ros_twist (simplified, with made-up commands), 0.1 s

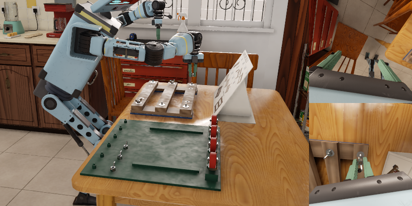R 634 -86 870, 1 0 -100, 99 11 1, 17. L 449 377 1019, 0 0 -100, 0 -100 0, 110. Base. Camera 367 -1925 1338, 3 94 -33, 100 -2 2

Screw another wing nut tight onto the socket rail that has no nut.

right_twist: {linear: {x: 0.002, y: -0.006, z: -0.050}, angular: {x: 0.00, y: 0.00, z: 0.00}}
right_gripper: {position: 0.009}
left_twist: {linear: {x: 0.000, y: 0.000, z: 0.000}, angular: {x: 0.00, y: 0.00, z: 0.00}}
left_gripper: {position: 0.110}
cmd_vel: {linear: {x: 0.000, y: 0.000}, angular: {z: 0.00}}
